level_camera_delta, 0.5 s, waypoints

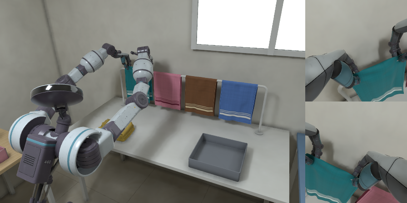R -75 624 1881, -11 96 25, 46 -18 87, 6, tips 22 44 153, 30 69 154, 6 70 155. L -243 626 1966, 27 96 6, -45 18 -87, 7, tips 22 -44 153, 30 -71 154, 5 -73 155. Base. Camera 1816, -2 44 90, 100 4 0

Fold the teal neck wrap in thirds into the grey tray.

R500494501500500500497t500501500i500500500m500499500 L500495501500500500495t500496499i500500500m500502499 B500500500
